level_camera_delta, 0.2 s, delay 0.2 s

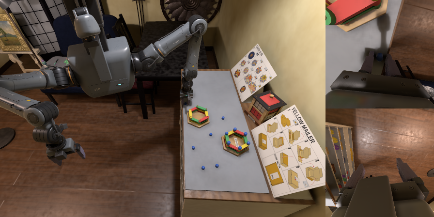R -449 733 360, 0 100 0, -96 0 -28, 94. L 135 988 930, 0 100 0, -100 0 6, 35. Base. Camera 1011, -3 75 66, 100 4 0

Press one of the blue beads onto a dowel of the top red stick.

L500500500500500500465 B500500500
